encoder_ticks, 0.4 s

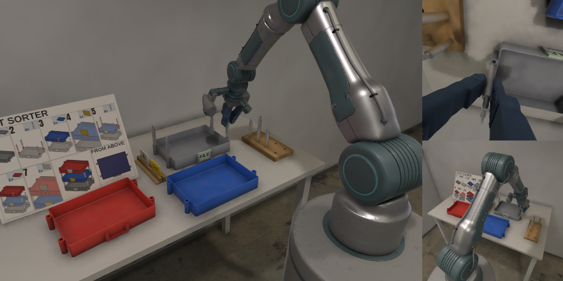R joints -7 40 98 2 19 -5, 694 87 894, 38 6 -92, -17 99 -1, 13. Torso joints 164. Camera -382 499 1465, 83 -27 -49, -31 -95 0
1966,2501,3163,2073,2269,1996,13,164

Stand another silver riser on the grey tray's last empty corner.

1967,2500,3165,2074,2268,1993,0,164
